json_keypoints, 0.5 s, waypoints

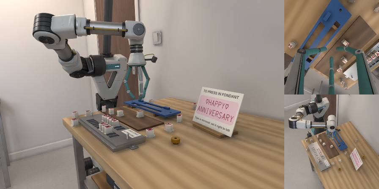R 518 -37 86, 1 0 -100, 20 -98 0, 39, tips 0 -26 199, 22 13 200, -22 13 199. Camera 1302 -502 268, -84 52 -19, 53 85 -4
{"arm": {"points": [517.2, -37.2, 205.7, 512.2, -8.2, 85.7, 524.1, -65.9, 85.7], "thumb": [0.0, -26.2, 199.2], "index": [22.4, 12.8, 199.7], "middle": [-22.3, 12.6, 199.4]}}

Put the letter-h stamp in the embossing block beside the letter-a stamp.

{"arm": {"points": [400.5, 121.5, 191.6, 403.0, 151.3, 71.7, 397.3, 92.4, 71.5], "index": [22.6, 12.5, 199.7], "middle": [-22.6, 12.8, 199.4]}}
